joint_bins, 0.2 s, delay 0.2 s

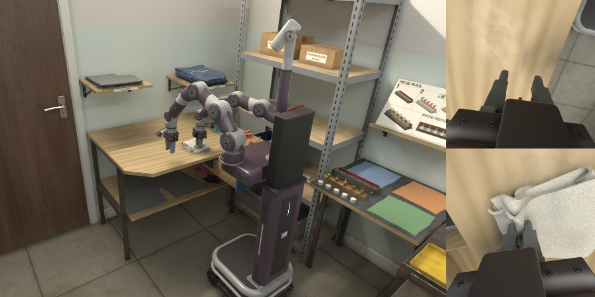R joints -26 62 7 60 -1 50 -63, 548 48 831, 3 0 -100, 100 0 3, 13. L joints 13 36 16 88 2 35 -105, 508 288 885, 8 0 -100, -100 0 -8, 41. Torso joints 675. Base. Camera -1019 1168 1744, 69 -58 -43, -62 -78 6

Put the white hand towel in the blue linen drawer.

128 118 126 132 126 133 129 19 128 128 128 128 128 128 128 110 128 128 128 128
